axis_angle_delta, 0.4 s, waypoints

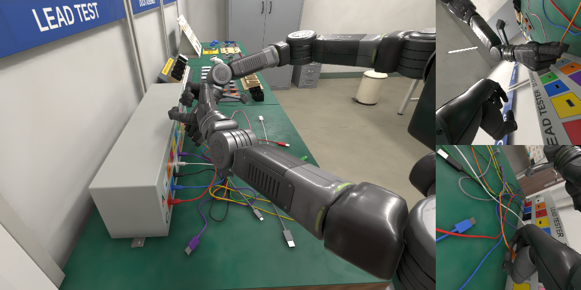R 619 -287 22, 40 -6 -92, 14 99 0, 0, tips 18 38 106, 18 57 108, 7 44 66, -10 41 59, -21 40 53. L 656 -186 207, 89 -46 2, 45 86 -22, 10, tips 18 -29 106, 17 -65 108, 6 -43 74, -10 -41 66, -22 -39 60. Base. Camera 572 330 431, -3 -83 -56, -100 5 -2

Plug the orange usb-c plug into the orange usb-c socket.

right position: -0.1 0.1 0.9; rotation: -0.01 -0.03 -1.00 7.7; gripper: 0.0; thumb: 0.0 0.1 0.0; index: 0.0 -0.1 0.0; middle: 0.0 0.0 0.5; ring: 0.0 0.0 0.3; little: 0.0 -0.1 0.3
left position: 0.0 0.0 0.0; gripper: 0.9; thumb: 0.0 0.1 0.0; index: 0.0 0.1 0.0; middle: 0.0 0.0 0.0; ring: 0.0 0.0 0.0; little: 0.0 0.0 0.0
base: 0.0 0.0 0.0
